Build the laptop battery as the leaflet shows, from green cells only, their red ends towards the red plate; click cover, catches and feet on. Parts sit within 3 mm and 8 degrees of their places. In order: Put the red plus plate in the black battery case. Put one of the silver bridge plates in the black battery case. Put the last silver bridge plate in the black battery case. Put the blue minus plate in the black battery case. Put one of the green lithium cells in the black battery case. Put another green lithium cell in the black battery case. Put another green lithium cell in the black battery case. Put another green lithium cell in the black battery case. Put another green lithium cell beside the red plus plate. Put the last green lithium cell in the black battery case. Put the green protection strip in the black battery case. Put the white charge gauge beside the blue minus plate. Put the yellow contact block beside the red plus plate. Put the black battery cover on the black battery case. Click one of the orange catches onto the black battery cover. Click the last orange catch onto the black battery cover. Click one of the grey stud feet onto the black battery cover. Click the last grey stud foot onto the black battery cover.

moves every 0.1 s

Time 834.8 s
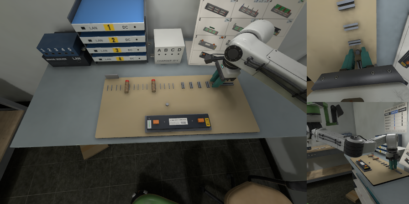C565 R573616329500600500496500600024e606554249 E518565

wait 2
R500500499
hold
R500500500500501500476
hold
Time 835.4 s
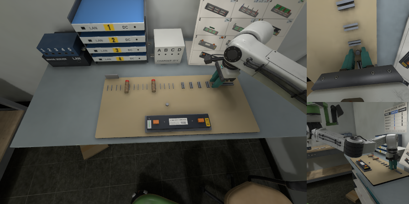C565 R573616329500600500497500600024e606555249 E518565

hold
hold
hold
hold
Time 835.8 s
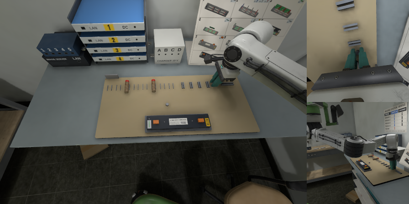C565 R573616329500600500497500600013e606555249 E518565

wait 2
R500495499
R499486499e504490500
R496478494
R490474486
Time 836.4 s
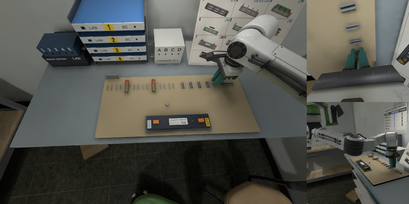C565 R572611328500600500497500600013e608551249 E518565

R482476475
R475481466e510497487
R471487460e509500487
R470493458e507505487
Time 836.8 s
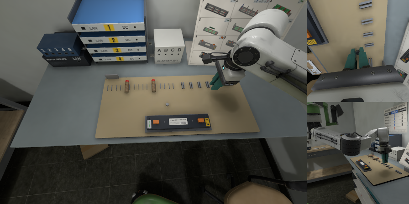C565 R562603314500600501497499600013e612550244 E518565

R469497457e505509488
R468499457e503508491
R468500457e501507494
R469501457
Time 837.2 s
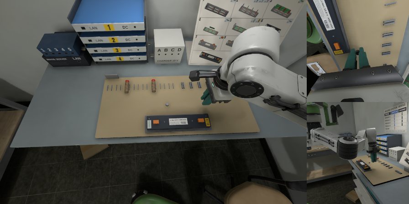C565 R549602296500600500497500600013e613554240 E518565

R471503461
R475508467
R483512476
R491514487
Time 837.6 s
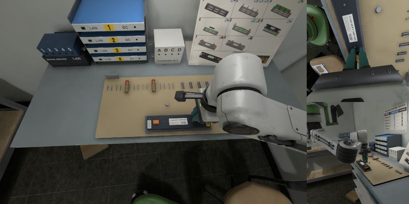C565 R539605282500600500497500600013e612559238 E518565

R496512495
hold
hold
hold
R500500500
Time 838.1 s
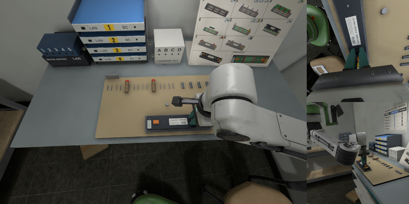C565 R538608281500600500497500600013e611561238 E518565

R500501500
R500503500
R500504500
R500505500
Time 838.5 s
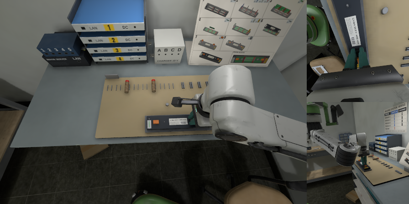C565 R538609281500600500497500600013e611562237 E518565

R500505499e501499499
R500506500
R500508500
R500510500
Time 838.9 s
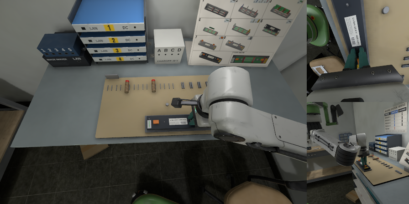C565 R538610281500600500497500600013e611562237 E518565

R500511500
R500499500
hold
hold
